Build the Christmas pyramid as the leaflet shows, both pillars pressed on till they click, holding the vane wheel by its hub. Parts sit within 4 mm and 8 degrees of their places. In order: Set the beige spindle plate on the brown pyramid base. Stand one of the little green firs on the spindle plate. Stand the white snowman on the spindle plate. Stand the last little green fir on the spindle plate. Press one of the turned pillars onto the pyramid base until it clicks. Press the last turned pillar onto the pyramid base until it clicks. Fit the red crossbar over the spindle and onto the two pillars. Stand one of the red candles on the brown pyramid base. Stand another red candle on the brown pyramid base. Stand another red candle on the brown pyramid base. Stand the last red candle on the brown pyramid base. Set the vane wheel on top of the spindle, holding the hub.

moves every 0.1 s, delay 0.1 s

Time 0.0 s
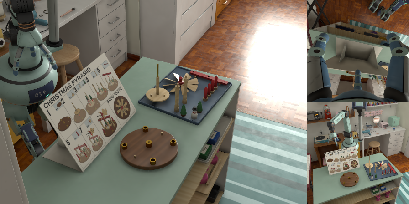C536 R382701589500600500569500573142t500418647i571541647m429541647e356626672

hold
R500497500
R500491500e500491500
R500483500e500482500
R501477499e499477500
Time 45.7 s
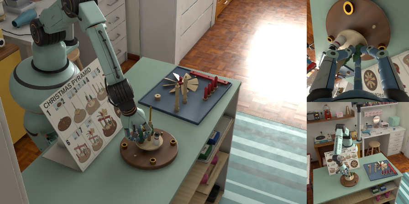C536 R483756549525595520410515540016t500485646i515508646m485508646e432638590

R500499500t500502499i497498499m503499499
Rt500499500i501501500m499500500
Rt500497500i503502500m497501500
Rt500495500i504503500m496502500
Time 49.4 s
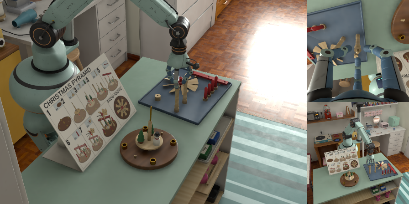C536 R522740614501600500405501470032t500475646i521512646m479512646e451630630

R500511500t500499500i500501500m499501500
R500506500t500503499i496498498m503498499
Rt500500501i501501501m499500501
hold
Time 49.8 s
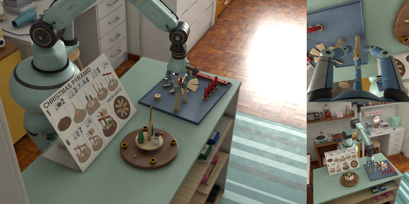C536 R522744614501600500405501470029t500477646i519511645m480511646e452631630

Rt500499501
hold
Rt500507500i495497500m505498500
Rt500512500i490494500m510494500
Rt500508500i494496500m506497500
Rt500508496i489493495m510494495
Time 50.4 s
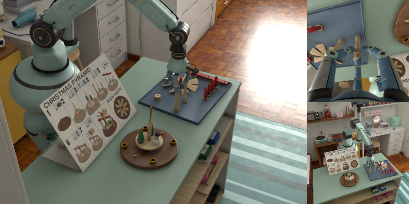C536 R522744614501600500405501470015t500485647i514508647m486508647e452631630

Rt500516491i478487486m521488487
Rt500525484i469482475m530483476
Rt500525484i469483475m531483476
Rt500524485
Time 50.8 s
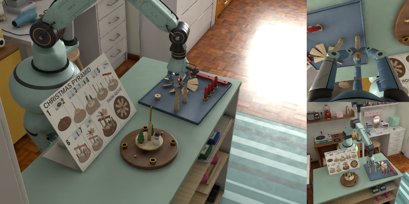C536 R522744614501600500405501470010t500488645i511506645m488507645e452631630

hold
hold
R500492500
R499483498
R494481487
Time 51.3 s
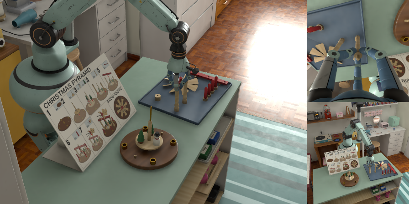C536 R522743614501600500405501470010t500488645i511506645m488507645e451630630

R489484473
R484487458
R480491449499500501500
R478493445
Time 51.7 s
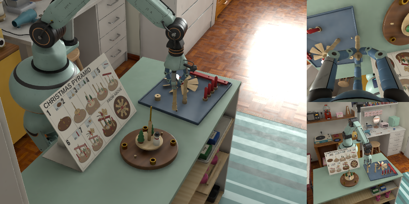C536 R518735603501600500405501470010t500488645i511506645m488507645e446627626

R479494446499500501500
R479496448
R481498453
R487501467
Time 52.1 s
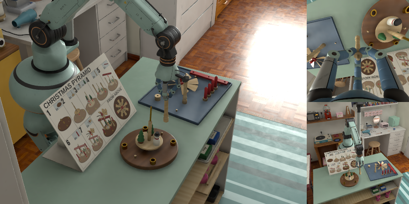C536 R508733579500600499405500469010t500488645i511506645m488507645e442627617

R493505481
R497506493
R499505498
hold
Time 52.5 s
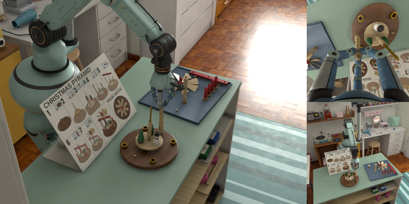C536 R504734569500600499405499469010t500488645i511506645m488507645e441628612

hold
R500500500
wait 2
R502503500499500500500
R503506501
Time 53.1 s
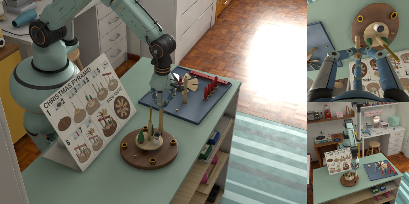C536 R504735569500600499405499470010t500488645i511506645m488507645e441628612

R502508501
R501508500
R500509499
R500510500
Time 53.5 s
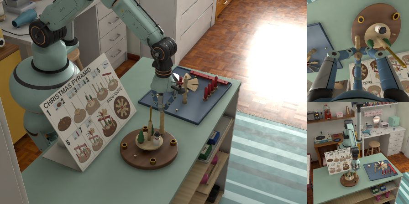C536 R505739569499600498405499469010t500488645i511506645m488507645e443630611

R500509500
R500507500
R500508500
R500510500
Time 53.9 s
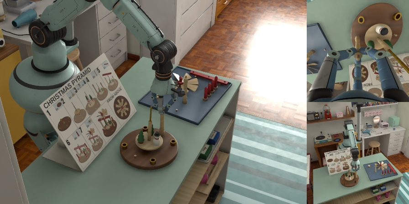C536 R505741569500600498405499469009t500488645i511506645m488507645e444631611

R500511500500500501500t500523486m530482477
R500511500
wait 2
R500506500
R500502500
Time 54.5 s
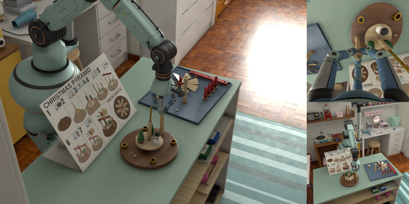C536 R505741569500600497405499469009t500488645i511506645m488507645e444631611

R500500500
R500498500
hold
hold
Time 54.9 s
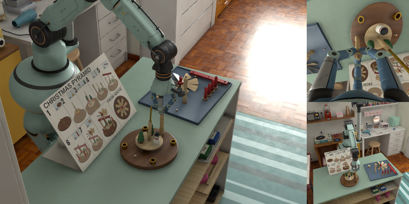C536 R505741569499600498405498469011t500487646i512507646m487507646e444631611

R500499500t500513494i483490490m517491490
R500500500t500500499i499500500m501500500
Rt500498500i502501500m498501500
Rt500496500i503502500m497502500
Rt500489500i509505499m491505499
R500499500t500475501i523513500m478513500
R500489500t500476501m479513501
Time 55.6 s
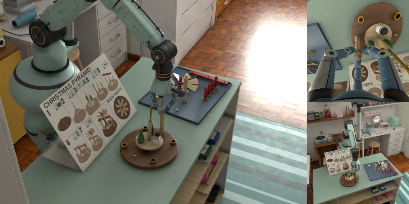C536 R505741569499600498405498469024t500480646i517510646m482510645e444631611

R500478500m485509501
R502473503500499500500
R505473509i502501500
R514477523500499500500
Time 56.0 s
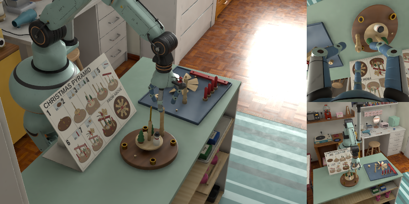C536 R505732570499600498405499469066t500459647i536521646m464521646e441628613

R522485538501498500500
R525492548501496500500
R526496553501496500500
R524500554501496500500
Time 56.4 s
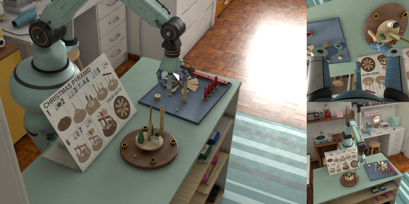C536 R516725590499600498407499464067t500459647i536521646m464521646e444626622

R523503554501495500500
R522506554501495500500
R522508554501496500500
R519510551501497499500
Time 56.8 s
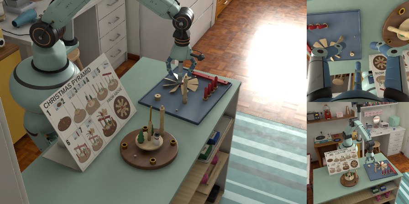C536 R525727611499600499409499459067t500459647i536521646m464521646e448627629

R516512546501497499500
R511511531
R507509518
R503506508
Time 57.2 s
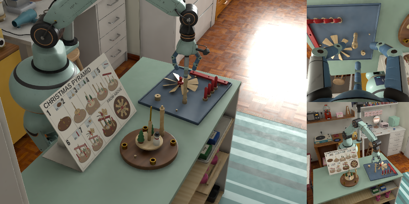C536 R531732628500600499410499456067t500459647i536521646m464521646e453631637

R501505503
hold
hold
hold
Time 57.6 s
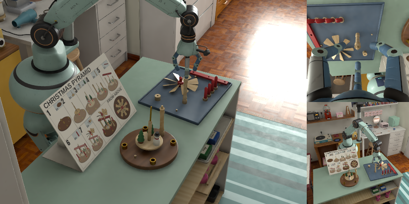C536 R532733630500600500410500456067t500459647i536521646m464521646e454632638

R500511500t500512500i490494500m510494500
R500522500
R500523500501500500500t500512500i490494500m510494500
R500518500t500512500i490494500m510494500
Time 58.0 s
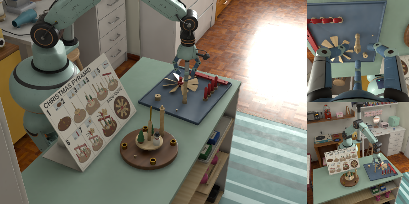C536 R532739630500600500410500456048t500469647i528516646m472516647e456634638

R500512500t500512500i490495500m510494500
R500506500t500512500i490494500m510494500
Rt500511500i490494500m511494500
Rt500505500i491495500m509495500
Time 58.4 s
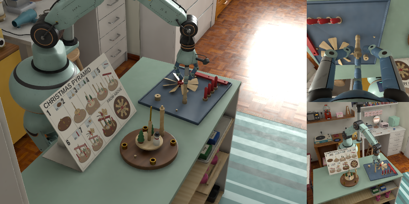C536 R532744630500600500410500456023t500482647i518510647m482510647e457636637

Rt500505500i496498500m505497500
Rt500502499m502499499
Rt500512494i487493492m513493492
Rt500519489i477487484m524487483
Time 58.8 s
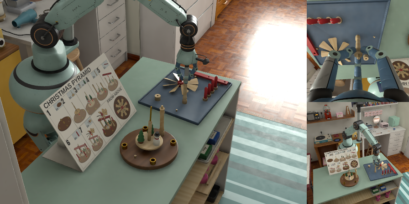C536 R532744630500600500410500456014t500487647i514508647m486508648e457636637

R500499500t500519488i476486482m525486482
R500491500t500519488i475485481m525485481
R499482499t500521487i472484479m528484479
R493471495t500523486i470483477m530483476
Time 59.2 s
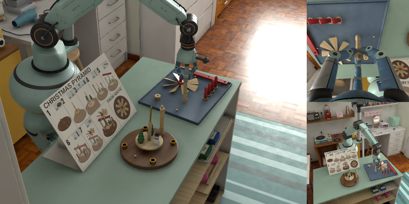C536 R532741630500600500410500456010t500489645i512507646m488507646e457635637

R486464488t500523485i469483475m531482475
R476462479
R469466470t500523485
R465471464500499501500
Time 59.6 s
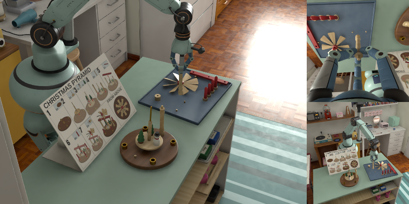C536 R522724621501600500410501456009t500489645i512507646m488507646e445623634

R463475461
R463480460
R463482457499500501500
R465485455
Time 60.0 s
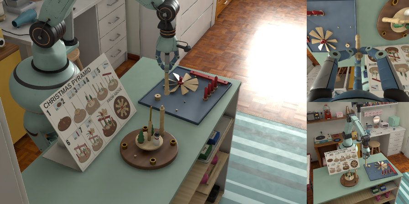C536 R508716606500600501411501455009t500489645i512507646m488507646e435616631

R466487454499499501500
R467490452
R470492451
R472494449
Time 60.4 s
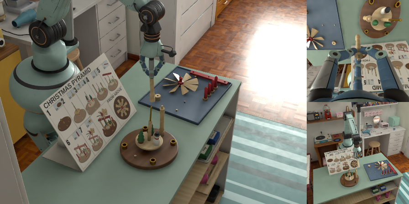C536 R493711585500600500411500454009t500489645i512507646m488507646e425612626

R474496448499499501500
R477499446
R481501446m532483474
R486507444
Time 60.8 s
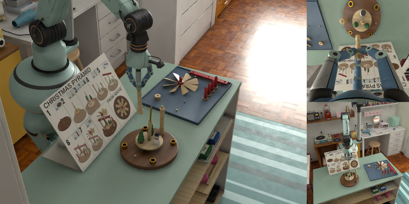C536 R481709559499600500412499453009t500489645i512507646m488507646e423614615

R491513445
R498522451
R503530461
R504538477
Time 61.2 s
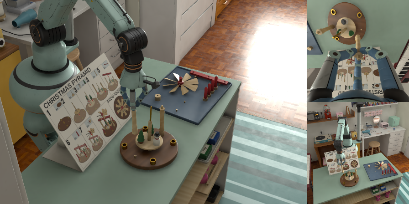C536 R479716540499600500412499453009t500489645i512507646m488507646e426622605

R503540492
R501533500
R500521501
R500511500
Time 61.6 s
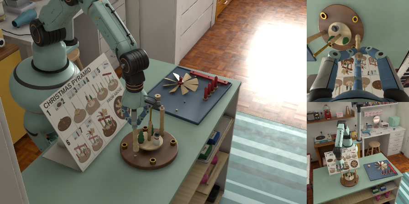C536 R479731536499600500412499453009t500489645i512507646m488507646e431630597

R501506500
hold
hold
hold
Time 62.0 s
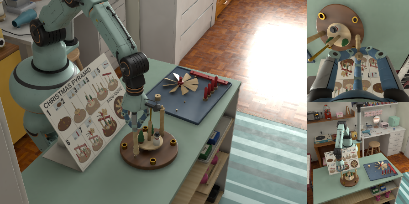C536 R479734536499600499412499453009t500489645i512507646m488507646e431631597

R499503501500500501500
R498507501
R499509501500500502500
R499509500
R500510500
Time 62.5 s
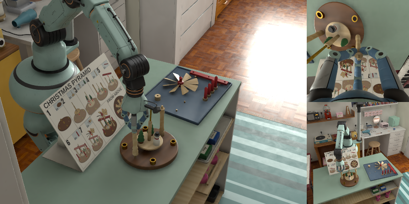C536 R479736536497600499412497453009t500489645i512507646m488507646e432632596

R500511500
R500510500
R500509500
R500507500
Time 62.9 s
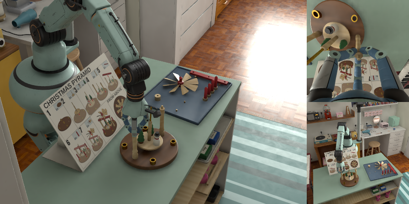C536 R479741536497600499412497453009t500489645i512507646m488507646e433634595

R499509500
R500510500
R500511500
hold
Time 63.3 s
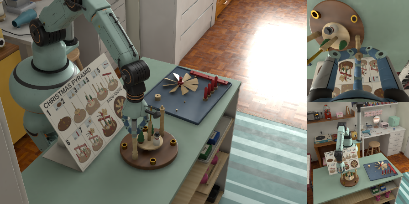C536 R479741536497600499412497453009t500490645i512507645m488507645e434634595

Rt500523485m531482475
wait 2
R500506500
R500501500
R500499500
R500498500
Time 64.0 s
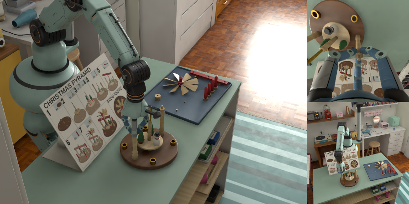C536 R479741536497600499412497453009t500490645i512507645m488507646e433634595

hold
R500498500
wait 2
R500499500t500513493i483490489m517490489
Rt500501500i499500500m501500500
Rt500498500i502501500m498501500
R500500500t500496500i503502500m497502500
Rt500490500i507504500m493504500
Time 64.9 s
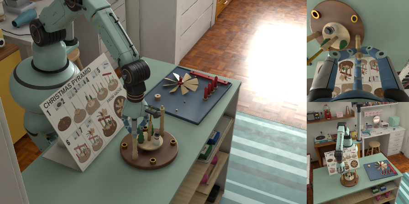C536 R479741536497600499412497453014t500487646i514508646m486508647e433634595

R499499500t500489500i508505500m492504500
R499491500t500492501i505503500m495503500
R500482501i502501500
R500475501
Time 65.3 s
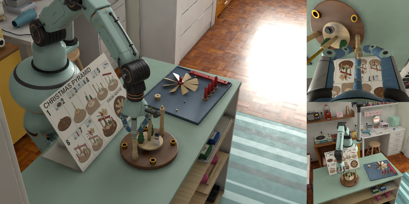C536 R479739536497600499412497453031t500477646i521512646m479512646e433633595

R500472500
R500472500
R500472500
R500472500
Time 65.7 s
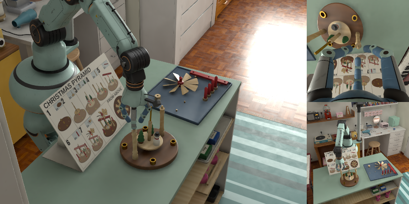C536 R479726536497600499412497453032t500477646i521512646m479512646e430628599

R500473500
R500479500
R500485500
R500491500
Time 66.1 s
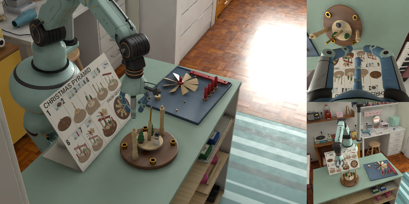C536 R479716536497600499412497453032t500477646i521512646m479512646e428626601

R500494500
hold
hold
hold
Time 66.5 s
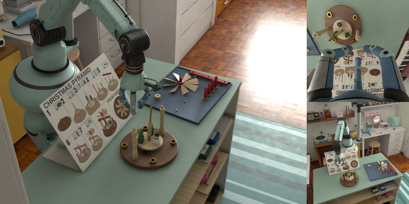C536 R479713536497600499412497453032t500477646i521512646m479512646e428625601

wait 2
B500504500
B500511499
B500520498
B500526498
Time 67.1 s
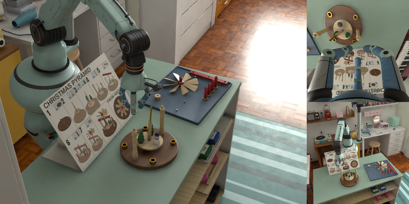C536 R479713537497600499412497453032t500477646i521512646m479512646e429625603

B500530498
B500531498
B501530497
B501527497
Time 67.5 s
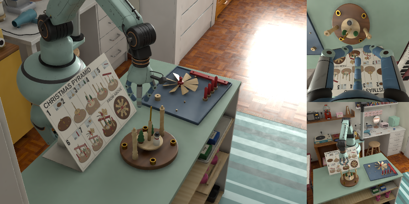C536 R484713548497600499411497454032t500477646i521512646m479512646e434625614

B500522498
B500516499
B500508500
hold
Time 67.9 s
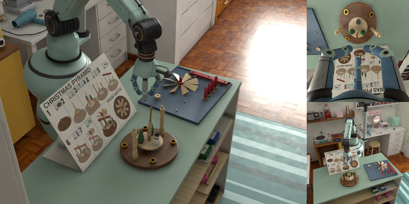C536 R489713557497600499411497455032t500477646i521512646m479512646e438625622

hold
hold
hold
hold
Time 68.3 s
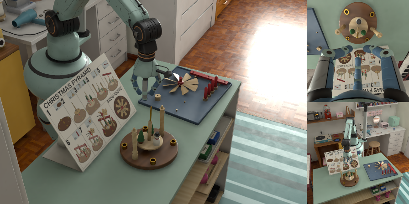C536 R488713557497600499411497454032t500477646i521512646m479512646e439625623

hold
hold
R502497509500497500500t500492500i507504500m494504500
R506495521500492500500t500480500i517510500m483510500
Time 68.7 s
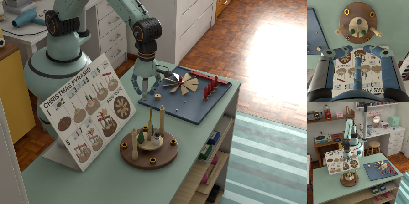C536 R489713558497600499412497453034t500475647i522512646m478513646e438624624

R512497534500486500500t500472500i524514500m476514500
R516503544501480500500t500478500
R520507549501474500500i512507500
R522509550502469500500
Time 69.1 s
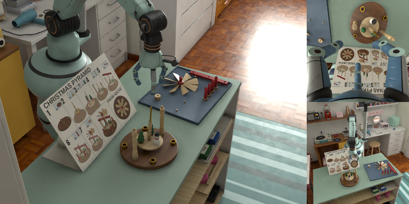C536 R495713573497600499425497433083t500449647i543525646m457525647e438620631

R523511549502466500500m498501500
R523511547502464500500
R523512544502463500500
R523512541502464499500
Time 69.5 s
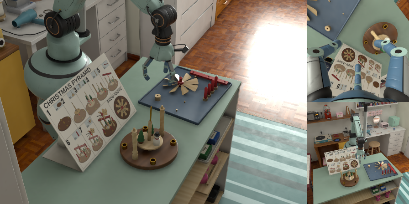C536 R505718595497600499469498405089t500447647i545526646m455526646e441618639

R522511539502464499500
R521511538501463500500
R522512536501463500500
R522512535502464500500
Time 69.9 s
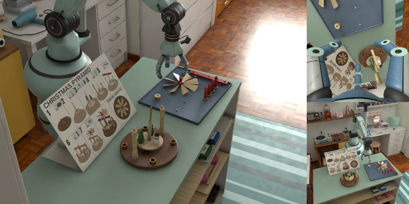C536 R516724614497600499531500405089t500447647i546526646m454526646e448619646

R522512534502463499500
R522512534501463499500
R522512534501463499500
R522513534501464500500
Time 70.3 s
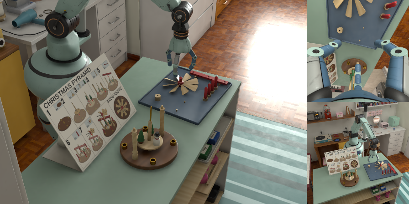C536 R524728627498600499573501432089t500447647i546526646m454526646e452622650

R523513533501464500500
R523515534501463500500
R524515534501463499500
R525515534501463499500
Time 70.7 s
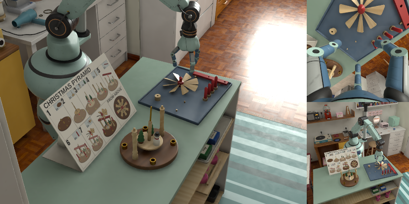C536 R536735644498600499599501488089t500447647i546526646m454526646e462629656

R526517535501463499500
R527519537501463499500
R529521538501464499500
R530523539501464499500
